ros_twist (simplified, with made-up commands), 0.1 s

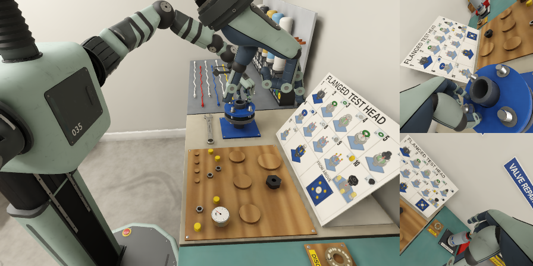R 508 -105 427, -1 0 -100, 100 0 -1, 61, tips 13 -11 103, 13 89 104, 5 37 62, -9 34 56. L 518 468 118, 1 -1 -100, -80 60 -1, 18, tips 12 -18 104, 12 -61 105, 5 -36 62, -8 -34 55. Base. Camera 464 -389 573, -14 79 -59, 99 13 -6

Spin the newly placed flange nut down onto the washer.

right_twist: {linear: {x: 0.000, y: 0.000, z: 0.000}, angular: {x: 0.00, y: 0.00, z: 0.00}}
right_gripper: {position: 0.061}
right_thumb: {thumb_x: 0.000, thumb_y: 0.000, thumb_z: 0.000}
right_index: {index_x: 0.000, index_y: 0.000, index_z: 0.000}
right_middle: {middle_x: 0.000, middle_y: 0.000, middle_z: 0.000}
right_ring: {ring_x: 0.000, ring_y: 0.000, ring_z: 0.000}
left_twist: {linear: {x: 0.087, y: 0.003, z: 0.000}, angular: {x: 0.00, y: 0.00, z: 0.00}}
left_gripper: {position: 0.018}
left_thumb: {thumb_x: 0.000, thumb_y: 0.000, thumb_z: 0.000}
left_index: {index_x: -0.004, index_y: -0.014, index_z: 0.007}
left_middle: {middle_x: 0.000, middle_y: 0.000, middle_z: 0.000}
left_ring: {ring_x: 0.000, ring_y: 0.000, ring_z: 0.000}
cmd_vel: {linear: {x: 0.000, y: 0.000}, angular: {z: 0.00}}
